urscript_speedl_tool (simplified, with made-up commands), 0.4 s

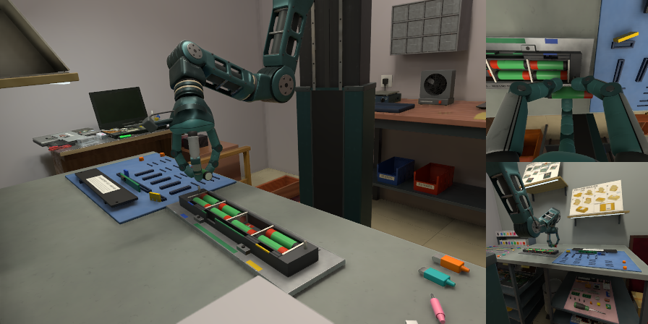R -115 226 699, 0 100 1, -11 -1 99, 21, tips 0 -17 151, 14 8 151, -20 11 152. Base. Camera 1161, -2 29 96, 100 8 0

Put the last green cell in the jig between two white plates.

speedl(in_tool([-0.138, -0.251, 0.010, 0.01, 0.00, 0.04]), a=5)
rq_move(245)
set_thumb([0.000, 0.000, 0.000])
set_index([0.000, 0.000, 0.000])
set_middle([0.000, 0.000, 0.000])
set_base([0.000, 0.000, 0.000])
